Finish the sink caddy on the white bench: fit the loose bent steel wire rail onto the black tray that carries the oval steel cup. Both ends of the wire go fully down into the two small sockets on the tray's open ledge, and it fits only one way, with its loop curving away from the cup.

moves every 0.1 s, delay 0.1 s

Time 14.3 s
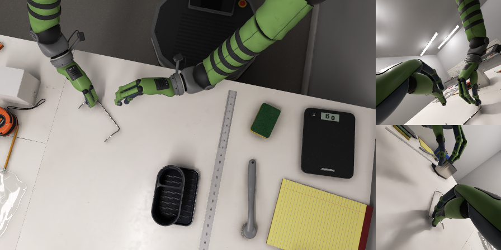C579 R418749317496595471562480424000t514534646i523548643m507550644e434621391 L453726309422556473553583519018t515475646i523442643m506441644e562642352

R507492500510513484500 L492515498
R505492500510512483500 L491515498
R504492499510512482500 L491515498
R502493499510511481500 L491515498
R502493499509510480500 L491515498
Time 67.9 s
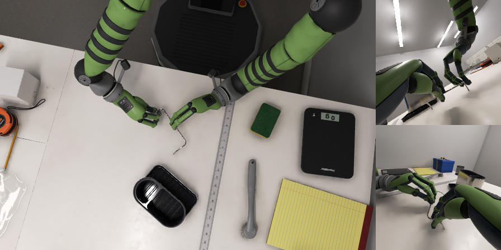C579 R474747306547588507547481414004t515528646i523547644m506548644e482643373 L491747296431553451543585532000t514466647i523452644m506451643e580655345

Rt500498500i500502499m500503499
Rt500497500i500503500m500503500
Rt500493500i500511500m500509500
Rt500495500
Rt500498500m500506500
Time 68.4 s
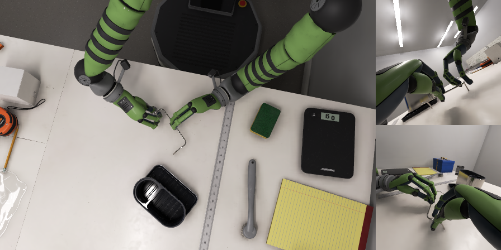C579 R474747306547588507547481414019t515523647i523557643m506557643e482643373 L491747296431553450543585532000t514467647i523452644m506451643e580655345

Rt500501500i500502500
R497494500
R493486498
R487475495500502499500e495492503
R483467491500506498500
R482465487501511496500t500494500i500506500m500506500
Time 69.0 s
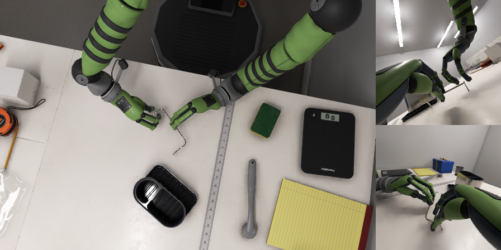C579 R471743304547588506547481414020t515524647i523559643m506559643e481640374 L491747296431553451543585532000t514467647i523452644m506451643e580655345

R482467484502516494500t500488499i500511500m500511500
R484472483503519492500t500483499i500515500m500516500
R486475481503521491500t500482498i500517500m500517500
R487477480503521491500t500481497i500517500m500517500
R489478478502522491500t500482497i500517500m500517500e497492504
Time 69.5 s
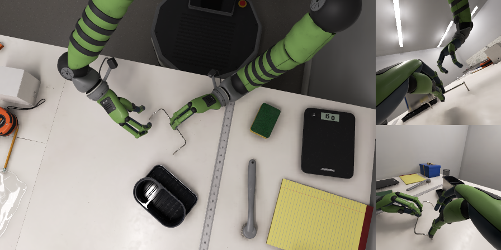C579 R466731297555583498525481405059t515505646i523578644m506579643e477634377 L491747296431553451543585532000t514467647i523452644m506451643e580655345

R490480477502522491500t500483500i500517500m500517500e500494503
R491481476502522491500t500485500i500517500m500517500e502495503
R492483474502522491500t501485498i500517500m500517500e502496502
R493484473502522491500t500485495i500512500m500512500e502497502
R494486473502522491500e503498502
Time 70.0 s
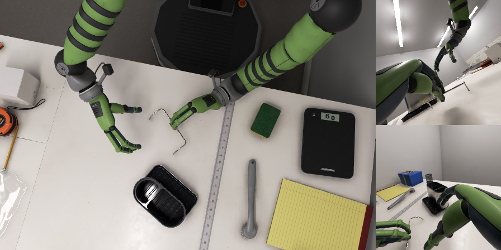C579 R462724287562576484495483402112t515480644i523607644m506607644e477632378 L491747296431553451543585532000t514467647i523452644m506451643e580655345

R495487473503522491500e505499501
R496489473503522491500
R498490473503521491500
R499492473502522492500 Lt502484498m500505498
R500493473502522492500
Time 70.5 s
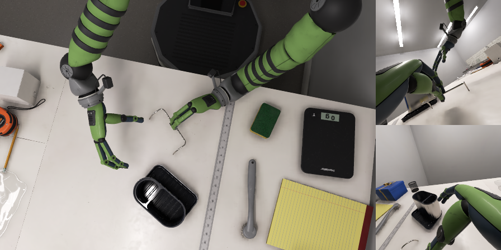C579 R461719274564569467462491408118t515472641i523610644m506610644e479631379 L491747296431553450543585532000t514467647i523452644m506451644e580655345

R501495474502522492500e512504500
R502496476502522491500e512506499
R503498477502522491500e514507499
R504500479503522491500e513506499
R505501481503521492500e513506499
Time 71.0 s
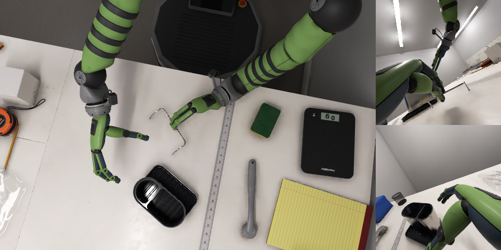C579 R461718263560563451437500423118t515472640i523610644m506610644e484632379 L491747296431553450543585532000t514466646i523452644m506451644e580655345

R506502484502519492500e512506499
R507504486502515494500e510508498
R508506486501510496500
R507505488
R504504492
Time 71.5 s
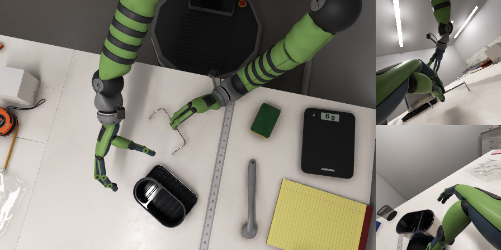C579 R463719257555560442424507436118t515472640i523610644m506610644e487635378 L491747296431553450543585532000t514466646i523452644m506451644e580655345

hold
hold
hold
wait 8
R503503498
R507507493
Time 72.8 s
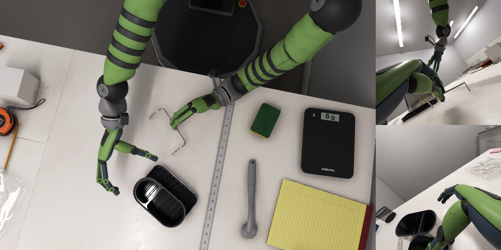C579 R464720255554560441423507436118t515472640i523610644m506610644e487636378 L491747296431553450543585532000t514466646i523452644m506451644e580655345

R514514486
R518519481t500507502i500497500m500497500
R520522480i500495500m500495500
R518520481i500495500m500495500
R515517485i500495500m500495500
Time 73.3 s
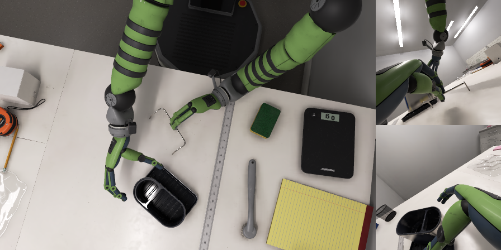C579 R470727248554560442423507436112t515479642i523605644m506606644e488643374 L491747296431553450543585532000t514466646i523452644m506451644e580655345

R512512488t500506502i500498501m500499501
Rt500501500i500498500m500498500
Rt500499500
hold
Rt500502500i500499500m500498500
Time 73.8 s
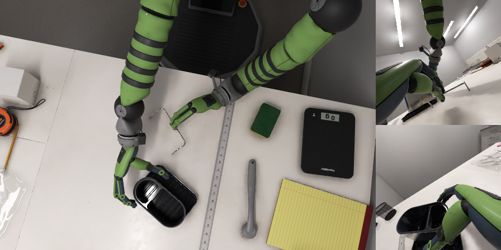C579 R473730245554560441423507436107t515480643i523602644m506603644e488647372 L491747296431553450543585532000t514466646i523452644m506451644e580655345

Rt500506502i500493500m500492500
Rt500510501i500488500m500488500
R500499501t500510500i500489500m500488500
Ri500488500m500502500
Rt500505500i500488500 Lt503484498i498509496m500506497
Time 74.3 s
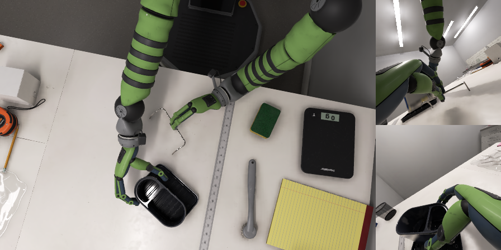C579 R473730245554560441423507436083t515492644i523588644m506591644e488648372 L491747296431553450543585532000t514466646i523452644m506451644e580655345

Rt500505501i500501500m500506500
Rt500508503i499500500m500495500
Rt502518501i498486498m500489499
Rt501525500i498472496m500486498
Rt501524497i498474496m500488499
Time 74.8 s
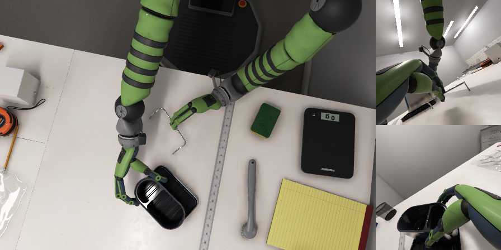C579 R473730245554560441423507436078t515496647i523588644m506590643e488648372 L491747296431553450543585532000t515467646i523452644m506451644e580655345

Rt502525499i498479497m500493500
hold
hold
L504491499501499498500
L509483495503497496500
L516473485505494493500
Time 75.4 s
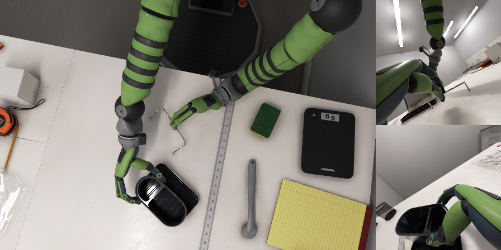C579 R473730245554560441423507436076t514496646i523586644m506588643e488648372 L492746295433555450543584533000t515467646i523452644m506451644e580652346

L522469476507493491500
L524469465508492490500
L523472457508491490500
Rt503522499i498476496 L518477451508491490500
L513482446508491490500
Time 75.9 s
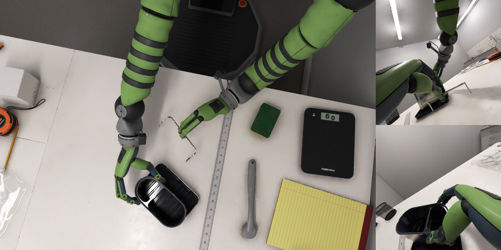C579 R473730245554560441423507436077t515498645i523590644m506591644e488648372 L501736282445567450549574546000t515466646i523452644m506451644e584638352

Rt502520500i498473496m500488498 L506488444508492490500
L500492444508492491500
L492497449507492491500
L487500456506493492500
L484502466504494494500
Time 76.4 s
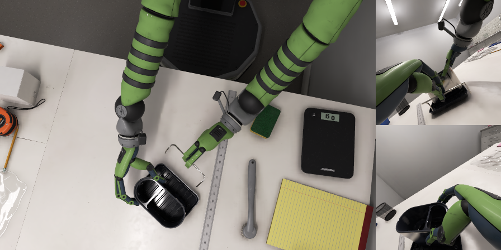C579 R473730245554560441423507437080t516496644i524591644m506592644e489648372 L502734263458577453552563557000t515466646i523452644m506451644e579637352

L485503476503496495500
L489502486
hold
hold
hold
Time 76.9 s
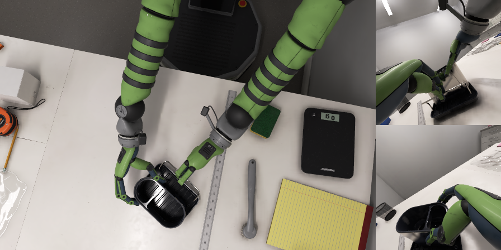C579 R473730245554560441423507436080t516496644i524591644m506592644e489648372 L498735255464581454552558562000t515466646i523452644m506451644e574640351

L500499501
Re501503499
hold
hold
Lt501484499m500507496
hold
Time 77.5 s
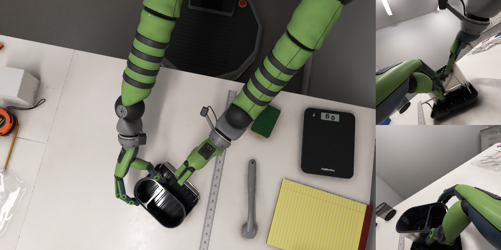C579 R473730245554560441423507436080t516496644i524591644m506592644e490648372 L498735255464581454552559562000t515466646i523452644m506451644e574640351

hold
R501500502500500500500 L499499500500500501500
R502500502499500501500 L498500499499499502500
R503501503498500502500 L496501497498499503500
R503501504498500502500 L495503496497499505500
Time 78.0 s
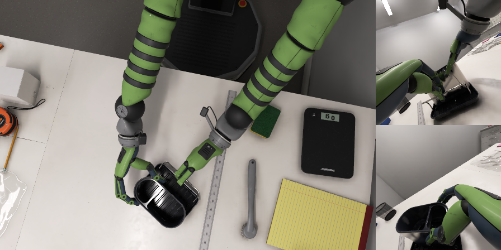C579 R474730245553560441423505436080t516496644i524591644m506592644e492649373 L498736254463580453551560562000t514467646i523452644m507451644e573641351

L495504495497499505500
R501500503499500501500 L496504496497499505500
R501500502 L497504498498499504500
L497503499498499504500
hold
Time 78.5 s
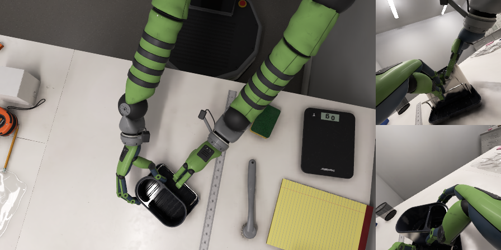C579 R474731245552560439423503436080t516496644i524591644m507592644e495651373 L496737253459577451547564561000t514467646i523452644m507451644e573645349

L499500500
hold
hold
hold
L500501500500501500500
L500502500t503484498
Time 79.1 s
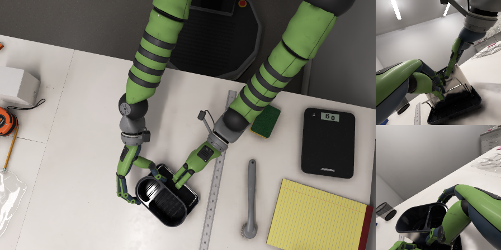C579 R474731245552560439423503436080t516496644i524591644m507592644e495651373 L496738252458575450546566560000t514467646i523452644m507451644e573646348

Rt500521501m500488498 L501503499499502500500
L500503500
hold
L499502501500500501500
hold
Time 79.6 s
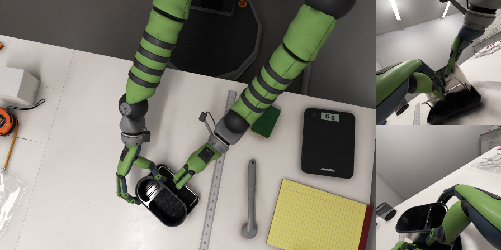C579 R474731245552560439423503436080t515496644i524591644m507592644e495651373 L496739252457575450547566559000t515467646i523452644m507451643e574648348

L500501502
L500501502500500500500
L499501502
L500501501
L500501500
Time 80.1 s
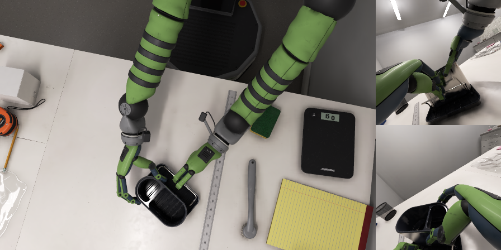C579 R474731245552560439423503436080t515496644i524591644m507592644e495651373 L496740252457575450546566559000t515467646i523452644m507451644e574648347

hold
L499501501
L499501501
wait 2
Rt502521501 L499499501501500499500
L499498501502500498500
L498497501503500497500
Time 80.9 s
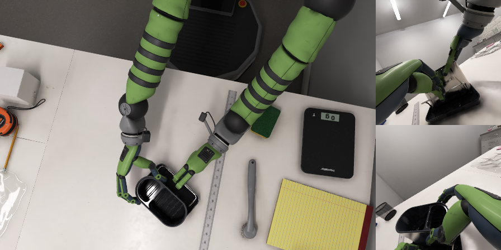C579 R474731245552560439423503436080t515496644i524591644m507592644e495651373 L496740252457576450546565560000t515467646i523452644m507451643e574648347

L498497501503500497500
L498497500504500496500
L499497499504500496500
L499497499504500496500
L499498500
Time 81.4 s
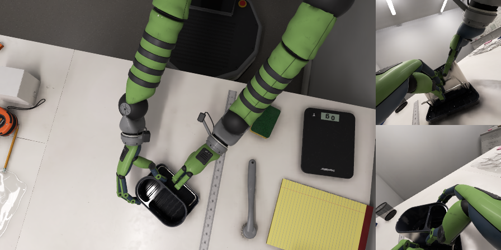C579 R474731245552560439423503436080t516496644i524591644m507592644e495651373 L496740252461580455550560563000t515467646i523452644m507451643e573646348

hold
L499499501
hold
hold
hold
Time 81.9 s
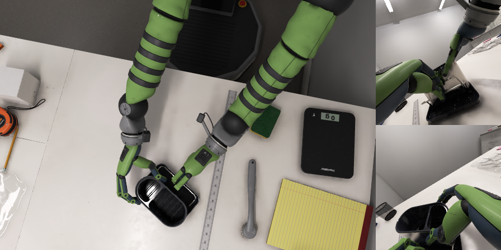C579 R474731245552560439423503436080t516496644i524591644m507592644e495651373 L495740251462581455550559563000t515467646i523452644m507451643e572646348

L500500501499500501500t502487499i499506497m499506497
L500499502498500502500t501491500i499504498m499504498
L500500502497500502500t500497500i500501499m500501499
L500499502498500502500t500501500i499500500m501500500
Lt500501500i500499500m501499500
Lt500501500i500498500m500498500
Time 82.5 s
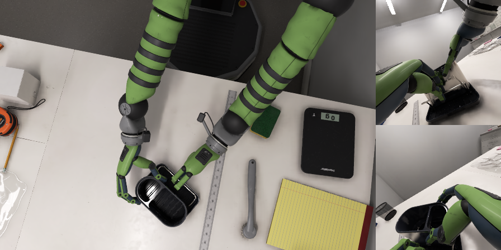C579 R474731245552560439423503436080t516496644i524591644m507592644e495651373 L495740252460579453549561562003t515469646i523451644m507450644e573646348

Lt500502500i500497500m500497500
L500499501t500504501i500496500m500496500
Lt500504500
hold
hold
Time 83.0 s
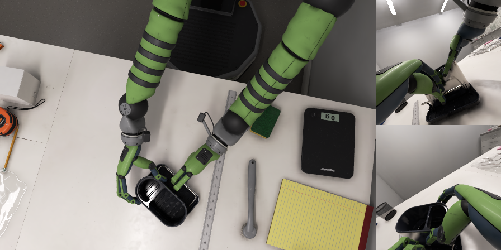C579 R474731245552560439423503436080t516496644i524591644m507592644e495651373 L495740252460579454549561562012t515473646i523446644m507445644e573647348

hold
L499498502498500501500e496502500
L499497502497500502500
L500497502496500503500
L501496500496500503500
L501497501497500503500
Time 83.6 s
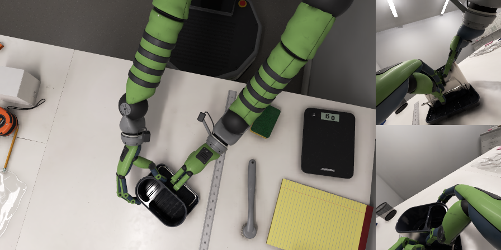C579 R474731245552560439423503436080t516496644i524591644m507592644e495651373 L495739252458577451547564560012t515472646i523446644m507445644e572647348

L500497502
hold
L500497502
hold
hold
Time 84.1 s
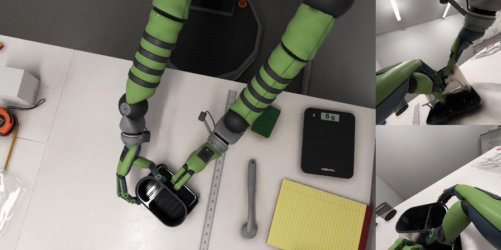C579 R474731245552560439423503436080t516496644i524591644m507592644e495651373 L495738252456575450546566559012t515472646i523446644m507445644e573647348

hold
L500499501
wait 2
Lt500495500i500506500m499506500
hold
Lt500495500i500506500m499506500
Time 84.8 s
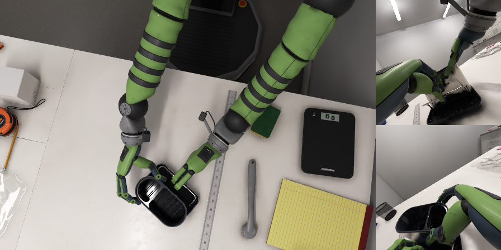C579 R474731245552560439423503436080t516496644i524591644m507592644e495651373 L496738252456575450546566559004t515469646i524451644m506450644e573647348

Lt500496500i500505500m500506500
hold
Lt500499500i499502499m500500499
Lt501494500i498503498m500500499
Lm500500499
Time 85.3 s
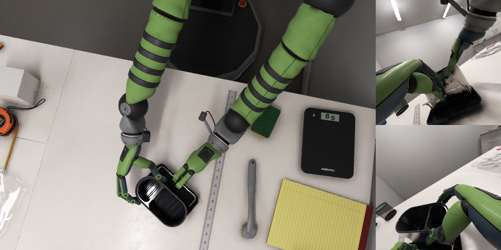C579 R474731245552560439423503436080t516496644i524591644m507592644e495651373 L496738252456575450546566559000t515468646i523455644m506453644e573647348

Lm500502499
hold
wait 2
L499500500498500502500
L498500499497500503500t500495499i500502499
L498500498495500504500
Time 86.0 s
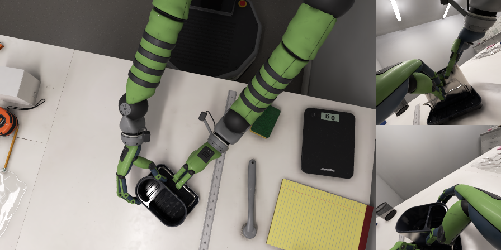C579 R474731245552560439423503436080t516496644i524591644m507592644e495651373 L495738251455573448545568558000t515467646i523455644m506454643e573648348

L497500497494500505500m500501500
L497501497494500505500
L496501497495500505500
L497501498496500503500
L497501498497500502500
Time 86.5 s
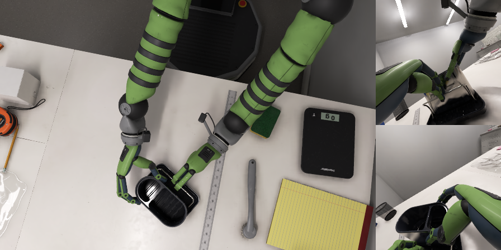C579 R474731245552560439423503436080t516496644i524591644m507592644e495651373 L494737250451567444541575553000t515466646i523454644m506453644e573652346

hold
hold
hold
hold
L499503501502500499500m499502499
L499505501503500497500
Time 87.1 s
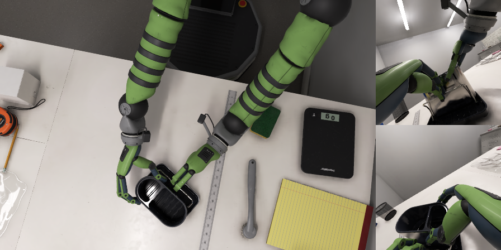C579 R474731245552560439423503436080t516496644i524591644m507592644e495651373 L494737249451565443540576552000t515466646i523454644m506453644e573652346

L499506502504500496500
L499507503505500496500t501496500
L499506502504500496500
L499506499
L500506498502500498500
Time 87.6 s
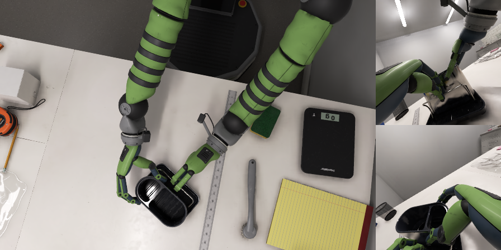C579 R474731245552560439423503436080t516496644i524591644m507592644e495651373 L494738250453570446543571555000t515466646i523454644m506453643e573651347

L501506498
L502507501
L501508503
L499508503501500499500
L496507502
